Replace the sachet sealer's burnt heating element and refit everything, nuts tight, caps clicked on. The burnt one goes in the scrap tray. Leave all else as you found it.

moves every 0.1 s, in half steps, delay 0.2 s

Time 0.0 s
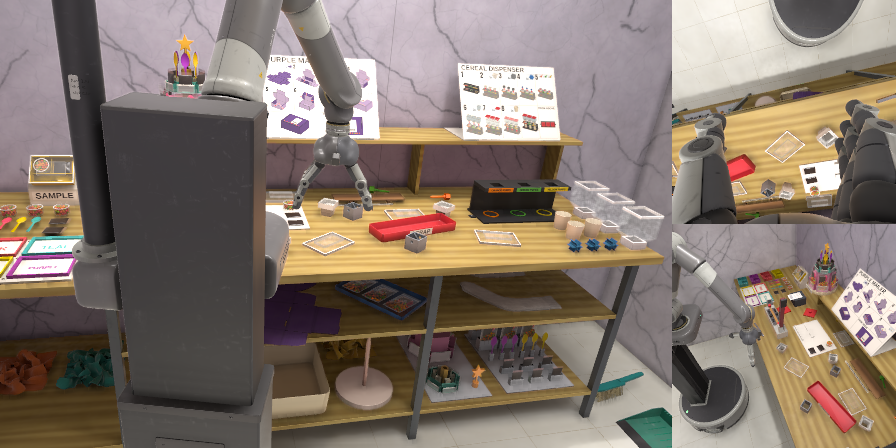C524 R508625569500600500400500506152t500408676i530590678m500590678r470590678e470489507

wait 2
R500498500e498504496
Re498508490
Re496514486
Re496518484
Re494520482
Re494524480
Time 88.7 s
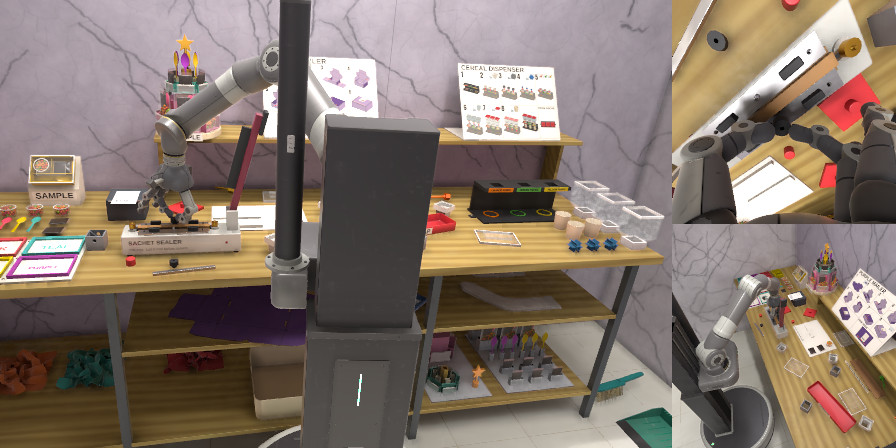C524 R390664615492600504409491541016t500477658i530605671m500516661r470605671e475544580

Ri500494502r500495502
R502500500500500500500
hold
Rt500507497m500488494
Rt500502499i500501500m500496498
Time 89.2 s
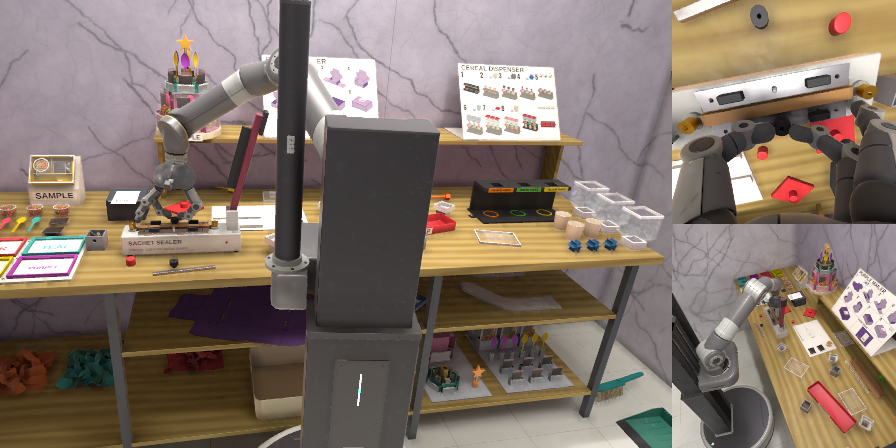C524 R390664614491600500400491500016t500477658i530594676m500516661r470595676e478547585

R502500500500506500500t500499500m500501500r500501500
R502500500500540500500t500497500m500502500e481484474
R502500502500578500500t500496500m500504500
R500500500500594500500
R500500500500594500500t500499500i500513493m500504500r500512493
R500498500500594500500t500501500i500517491r500517490
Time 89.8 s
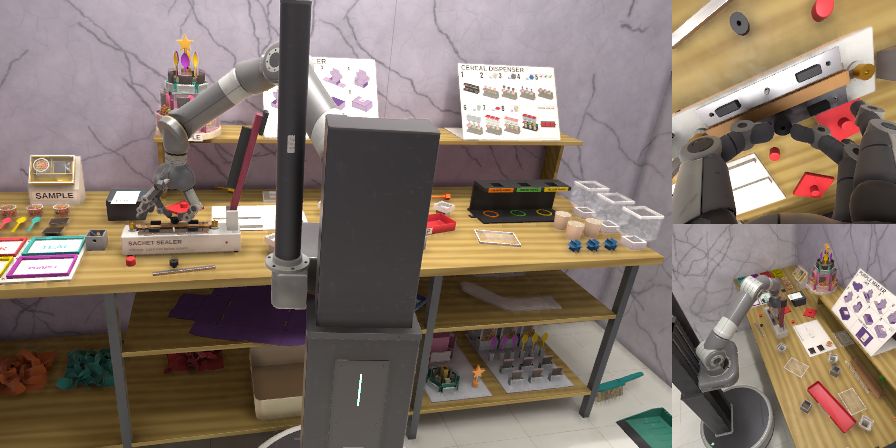C524 R391664615491600503405491531020t500475658i530595676m500519661r470597676e475545580

R500498498500598500500t500502500i500516490m500501499r500519488
R500500500500600500500i500515490r500515489
R500500500500602500500i500512491r500511491
R502500500500606498500i500509493r500507494
R502500498500608498500i500505496r500504497
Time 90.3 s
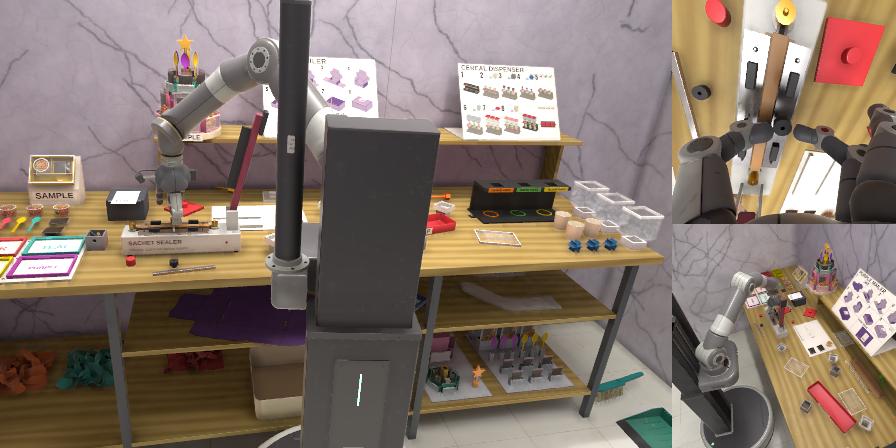C524 R391664615498600508480491598023t500475658i530618663m500522660r470618662e465542569

R500500500500612500500
R502500500500614500500i500501499r500501499
R502500498500610500500
R500500498502572500500
R500498500502526498500i500503497
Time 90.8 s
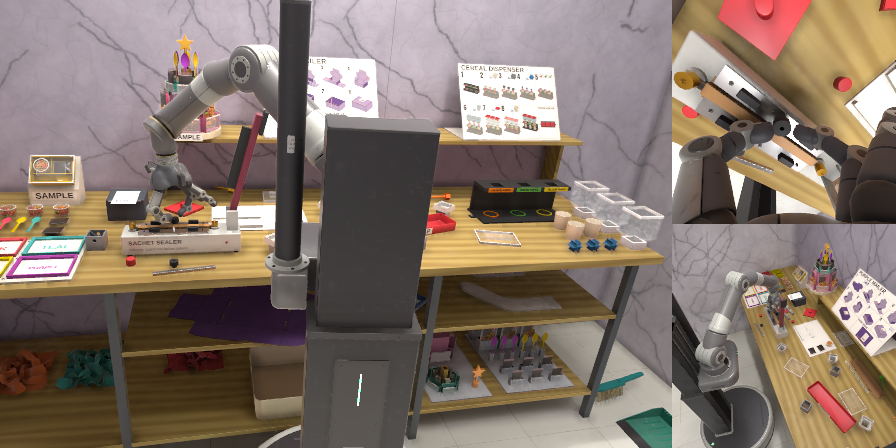C524 R391664615506600505577492564023t500475658i530624658m500522660r470624657e456546562

hold
hold
R502502502500496500500t500503500i500503497m500498500
R502500502500496500500t500505500m500495500
R500500500500494500500t500501500
